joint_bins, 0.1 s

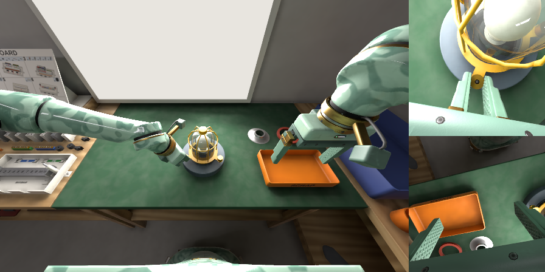R joints 106 62 -79 137 -118 123 -146, 339 -234 243, 0 0 -100, 0 100 0, 110. L joints 105 35 -120 120 -134 53 32, 455 77 71, 28 -33 -90, -78 -63 -1, 19. Torso joints 294. Base. Head 0 49. Camera 162 0 526, 66 0 -75, 0 -100 0

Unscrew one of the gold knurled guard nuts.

128 128 128 128 128 128 128 255 124 121 133 130 110 155 161 0 128 128 128 128 128 128
